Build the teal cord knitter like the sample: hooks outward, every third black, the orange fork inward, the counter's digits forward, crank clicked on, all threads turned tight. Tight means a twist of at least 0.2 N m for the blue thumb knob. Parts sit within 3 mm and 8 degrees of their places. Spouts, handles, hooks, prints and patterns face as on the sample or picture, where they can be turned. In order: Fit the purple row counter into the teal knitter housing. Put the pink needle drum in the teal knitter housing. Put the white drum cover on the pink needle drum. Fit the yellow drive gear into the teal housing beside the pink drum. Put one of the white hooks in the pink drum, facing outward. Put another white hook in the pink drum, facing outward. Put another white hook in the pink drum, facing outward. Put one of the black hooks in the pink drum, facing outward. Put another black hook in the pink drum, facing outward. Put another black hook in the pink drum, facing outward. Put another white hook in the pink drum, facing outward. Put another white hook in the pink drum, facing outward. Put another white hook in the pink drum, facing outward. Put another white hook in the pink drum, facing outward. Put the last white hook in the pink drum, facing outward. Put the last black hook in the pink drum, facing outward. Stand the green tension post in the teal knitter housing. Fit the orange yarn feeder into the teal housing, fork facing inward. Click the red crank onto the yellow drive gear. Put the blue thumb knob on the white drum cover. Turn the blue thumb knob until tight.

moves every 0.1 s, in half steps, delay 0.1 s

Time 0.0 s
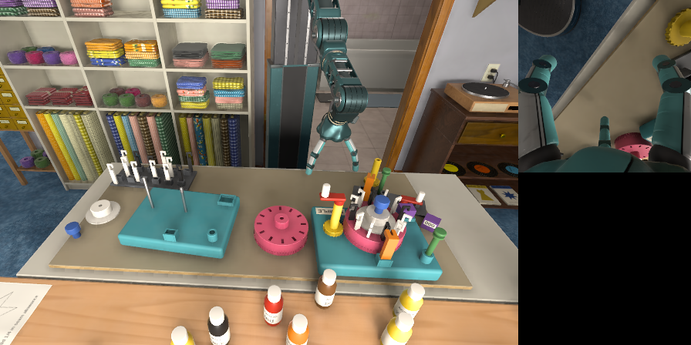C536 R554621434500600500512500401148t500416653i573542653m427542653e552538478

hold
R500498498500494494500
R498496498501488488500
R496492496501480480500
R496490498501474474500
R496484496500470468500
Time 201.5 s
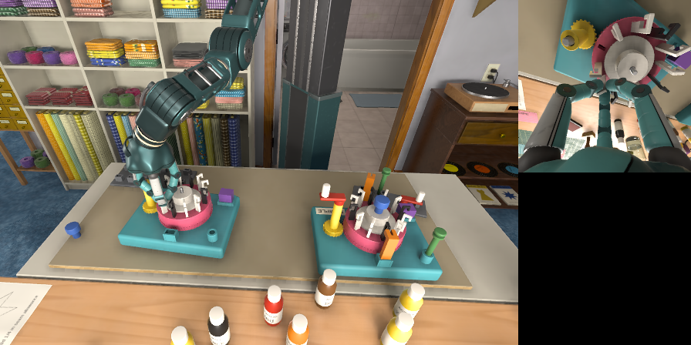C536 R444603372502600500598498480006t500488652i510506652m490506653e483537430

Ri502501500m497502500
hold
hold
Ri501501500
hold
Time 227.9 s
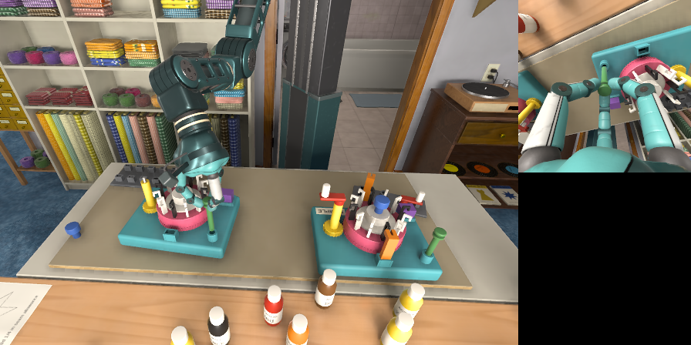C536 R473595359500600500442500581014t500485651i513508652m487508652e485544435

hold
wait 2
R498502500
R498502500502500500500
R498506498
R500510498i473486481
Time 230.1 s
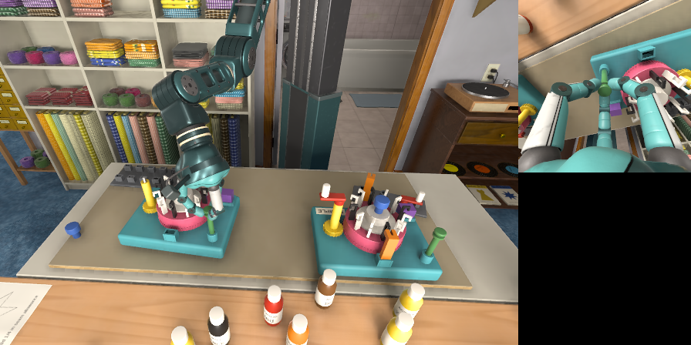C536 R472602359499600501442499581013t500485651i513507651m487508651e485543435

R502522502i464481470
Ri464481471
Ri464481471
Ri464481471
Ri464481471
Ri464481471
R500520502i464481471
R500522502i464481471
R500526502i464481471
Ri464479469
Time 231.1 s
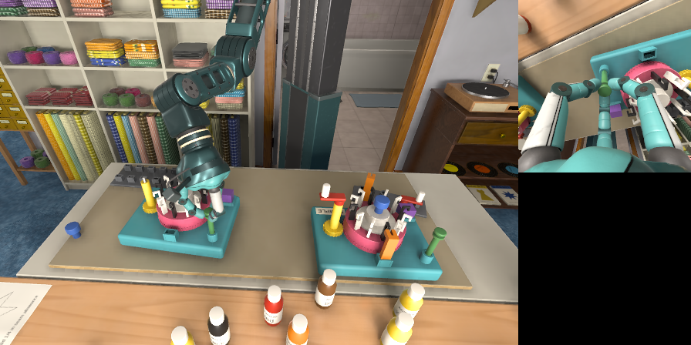C536 R472603359499600500442499581013t500485651i513507651m487508651e485543435

hold
hold
R500520502
R500516502
R500510500
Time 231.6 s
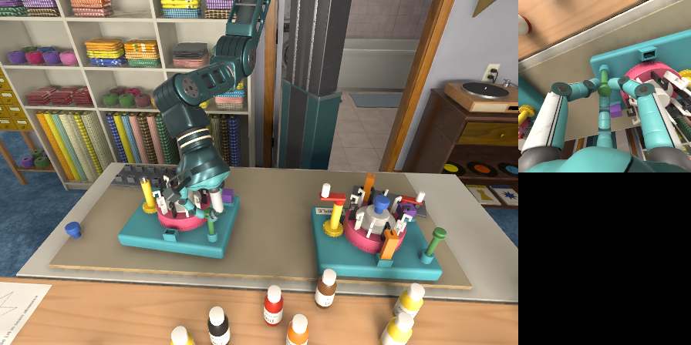C536 R472603359499600500442499581013t500485651i513507651m487508651e485543435

R500506500
R500500500
R500496500
R500494500
hold
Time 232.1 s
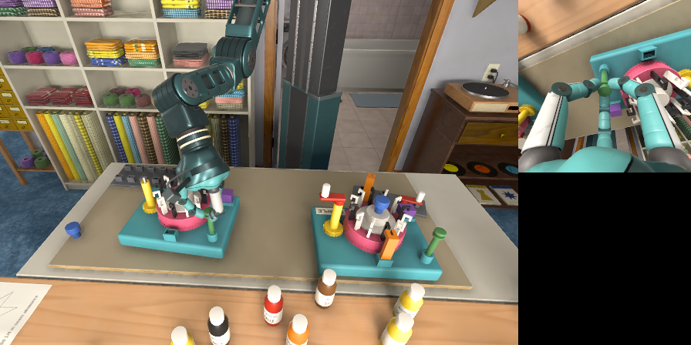C536 R472602359500600501442499581013t500485651i513507651m487508651e485544435

hold
R500498500
R500500500t500522487i471484478m529483478
Rt500508496i489494494m511494494
Rt500499500i500500501m500500501
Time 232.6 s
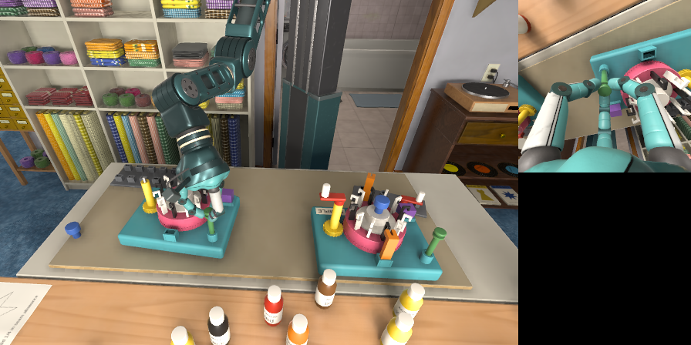C536 R472602359499600501442499581014t500485651i513508651m487508651e485544435

Rt500499500i501500500m499500500
Rt500499500i501501500m499501500
Rt500499499i501501499m499501499
Rt500497499i502501499m498501499
Ri502501499m498501499
Rt500499500
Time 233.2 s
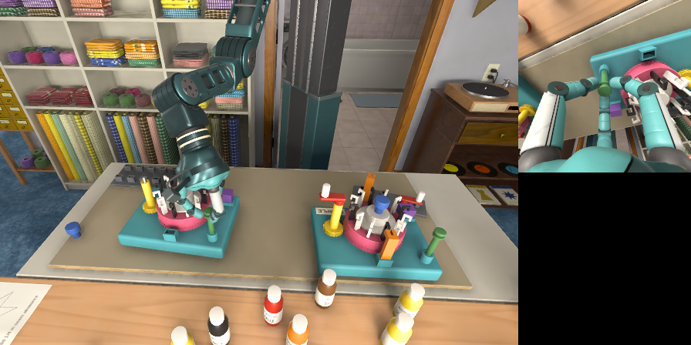C536 R472602359500600501442499581021t500481651i516509652m483510651e485544435

Rt500499501i503501501m498501501
Rt500498501m498501501
Rt500498501i502501501m498501501
Rt500498501
Ri501501500
hold
R500498500
R500486500
R500470500
R500456500500498502500
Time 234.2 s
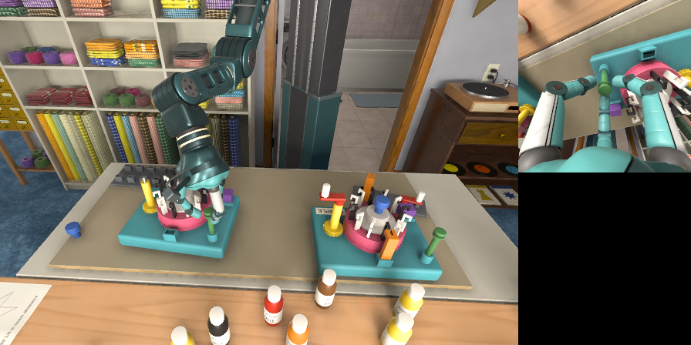C536 R472601359500600501442499581028t500477652i520511652m481511652e485544435

R502452498498492506500
R504460492495482514500
R507474486495470522500t500498500i502501500m498501500
R511482483493458530500
R515486481490450534500t500498500
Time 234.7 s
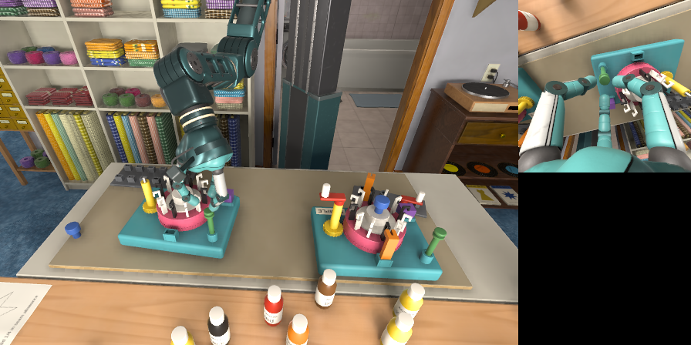C536 R473591358490600498433495574029t500477652i520512652m480511652e487543434

R521486479492442538500
R529484477492436540500
R539482476494430542500
R545484476494426542500
R555482477496420540500
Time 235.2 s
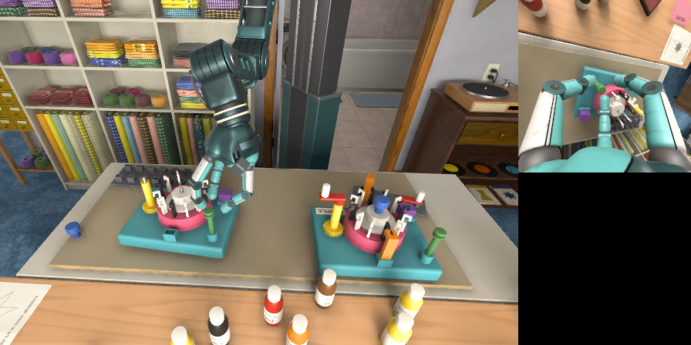C536 R478587351464591477409472531033t500475652i522512652m479512652e495544433

R563484479498420538500
R571486482498418538500
R579486484498418536500
R587488488498418534500
R593488491498416532500
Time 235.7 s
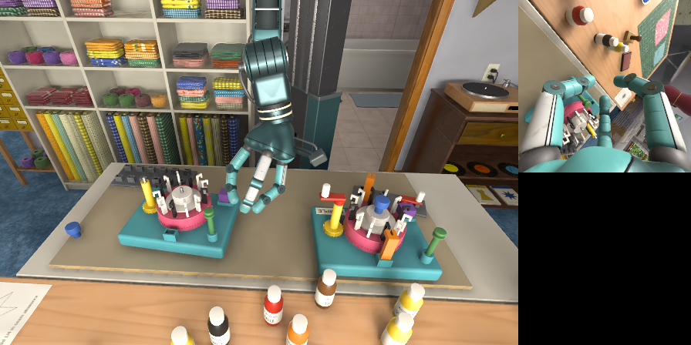C536 R496583345463576446426441468033t500475652i522512652m479512652e505546434

R598492497498416530500
R604494501498416530500
R604496509498418530500
R603496513497420528500
R603498521497422526500
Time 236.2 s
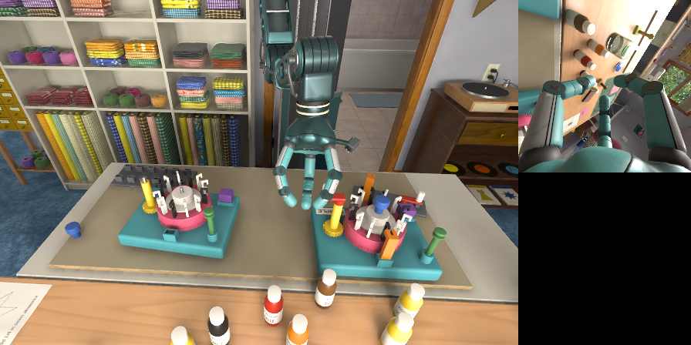C536 R522580344492568427485427434033t500475652i522512652m479512652e515548437

R603500525497422526500
R600500533495420526500
R598502539495420528500
R594506545495420530500
R592508551495418530500
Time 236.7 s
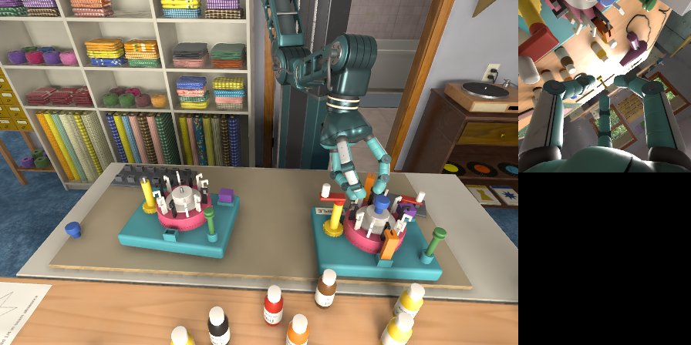C536 R550580352527567431547428448033t500475652i522512652m479512652e523550442

R585512558496418532500
R577514564496418534500
R567516569496418536500
R556520573496418538500
R544522574498420542500
